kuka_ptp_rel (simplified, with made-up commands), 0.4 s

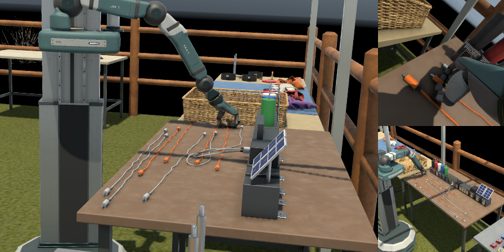R joints -94 88 60 -6 14, -11 678 -5, -15 2 -99, 12 99 0, 3, tips 18 33 106, 18 59 108, 6 43 74. Torso joints 840. Base. Camera 2289 211 498, -97 12 -21, 12 99 4

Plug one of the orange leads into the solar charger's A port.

PTP_REL {A1 0.00, A2 -0.09, A3 0.16, A4 -0.09, A5 0.00}
GRIP(0.1)
SET_thumb({thumb_x 2.2, thumb_y 17.9, thumb_z -11.3})
SET_index({index_x 4.3, index_y -15.5, index_z -12.0})
SET_middle({middle_x 0.0, middle_y -0.5, middle_z -2.7})
